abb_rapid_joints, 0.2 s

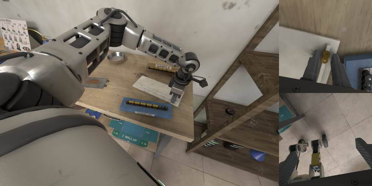R joints -25 127 35 114 -57 82 -140, 373 -279 236, 0 0 -100, 0 -100 0, 110. L joints 98 26 -115 91 -83 69 -21, 469 111 27, 0 0 -100, -99 -12 0, 22. Torso joints 436. Base. Head 39 48. Camera 102 49 428, 53 42 -74, 62 -78 0
T_ROB_R: MoveAbsJ [-24.6,127.2,35.5,113.7,-57.1,81.6,-139.5], vmax, fine, tool0;
T_ROB_R: g_MoveTo 110.0;
T_ROB_L: MoveAbsJ [97.5,26.2,-114.7,90.6,-83.2,68.8,-21.3], vmax, fine, tool0;
T_ROB_L: g_MoveTo 22.3;
Set_torso [436.3];
Set_base [0.0,0.0,0.0];
Set_head [38.6,47.7];

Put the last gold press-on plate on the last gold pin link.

T_ROB_L: g_MoveTo 0.3;
Set_base [0.2,-0.1,0.0];
